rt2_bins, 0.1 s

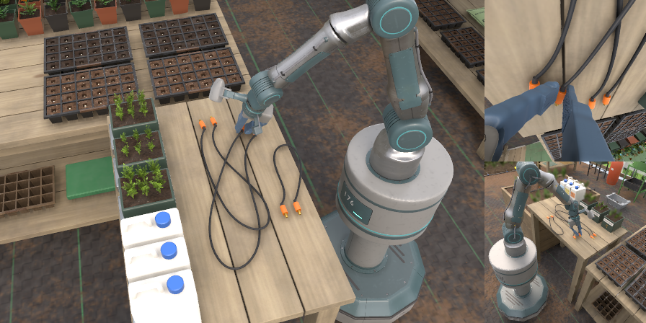R 416 -322 889, 9 -40 -91, 80 -51 30, 12. Base. Camera 966 598 1973, -34 -56 -76, -86 52 0

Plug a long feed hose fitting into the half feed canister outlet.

0 128 128 144 131 128 134 254 128 128 128
